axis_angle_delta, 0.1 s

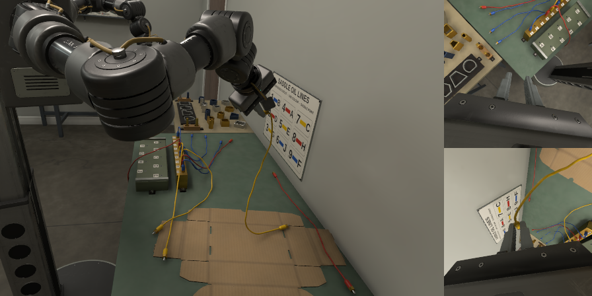R 556 -407 1258, 67 32 -68, -70 -6 -71, 10. L 442 322 1185, 14 -38 -91, -94 -34 -1, 27. Base. Camera 115 -1002 1496, 43 79 -44, 89 -44 9

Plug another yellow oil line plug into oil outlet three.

right position: 2.7 5.4 -2.3; rotation: -0.58 -0.57 0.58 14.6; gripper: 0.0
left position: 0.1 0.1 -0.1; rotation: -0.75 0.66 -0.06 0.1
base: 0.0 0.0 0.0
